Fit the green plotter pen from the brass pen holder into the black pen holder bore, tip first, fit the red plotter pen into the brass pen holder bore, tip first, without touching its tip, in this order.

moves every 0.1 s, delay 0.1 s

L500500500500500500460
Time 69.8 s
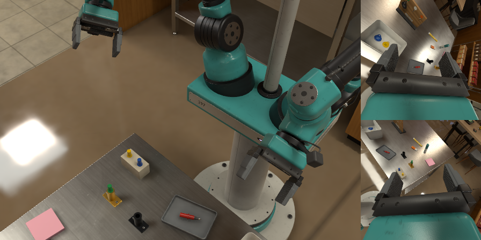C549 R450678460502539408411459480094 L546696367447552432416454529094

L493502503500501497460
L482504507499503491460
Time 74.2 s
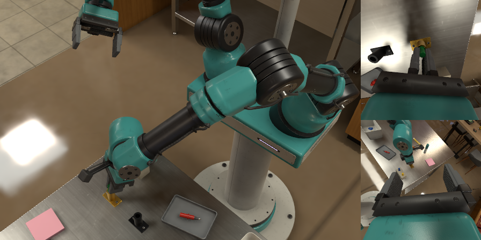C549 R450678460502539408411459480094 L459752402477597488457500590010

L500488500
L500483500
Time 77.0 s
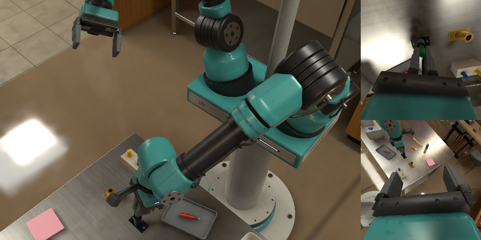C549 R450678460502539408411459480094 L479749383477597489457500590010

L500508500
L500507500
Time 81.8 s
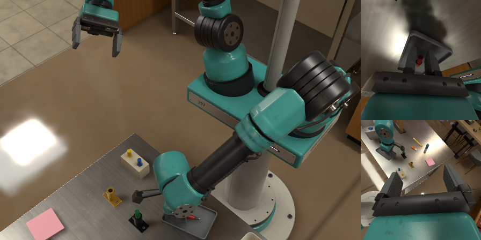C549 R450678460502539408411459480094 L505762387511599497517501599022

hold
hold
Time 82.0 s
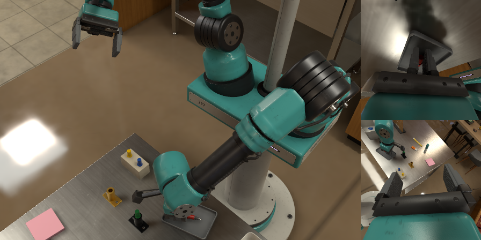C549 R450678460502539408411459480094 L505762387511599497517501599011

hold
hold
L500497500
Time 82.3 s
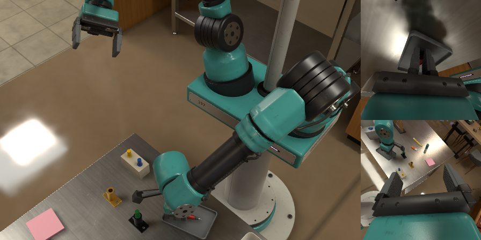C549 R450678460502539408411459480094 L505762387511599497517501599010

L500491500
L497486500498497502500
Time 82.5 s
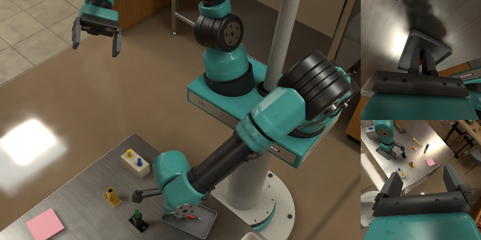C549 R450678460502539408411459480094 L505760387511599497517501599010

L493484500495492505500
L489483501492489507500
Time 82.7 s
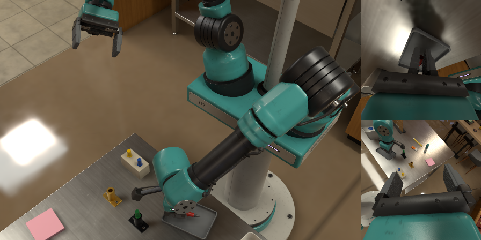C549 R450678460502539408411459480094 L503756387508600494511505599010

L485483502490487508500
L483485502490487508500
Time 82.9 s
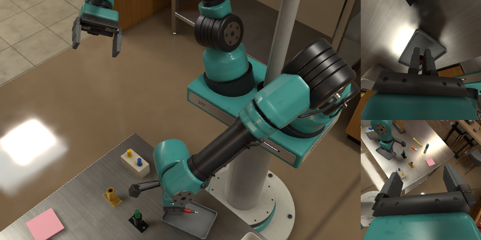C549 R450678460502539408411459480094 L500753388503599487501513599010

L482486502490487508500
L483487502490487508500
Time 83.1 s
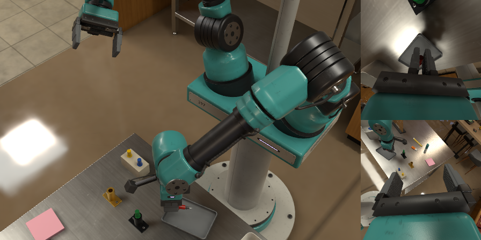C549 R450678460502539408411459480094 L496750388499598480490520597010

L483488502489487509500
L483488502489487509500
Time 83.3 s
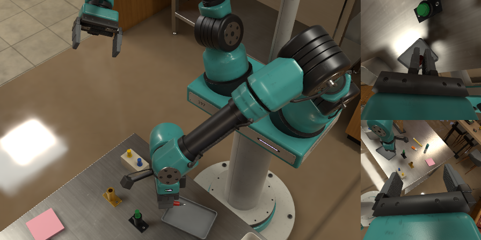C549 R450678460502539408411459480094 L492747388495596472479527594010

L483489503490487508500
L484490502490486508500
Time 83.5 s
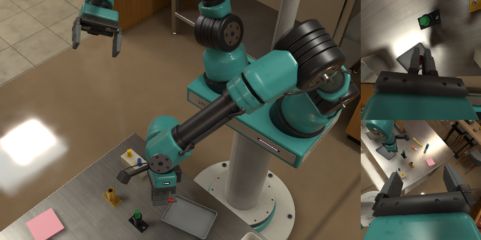C549 R450678460502539408411459480094 L489744389492593464468532589010

L484491502490486508500
L484491502490487508500
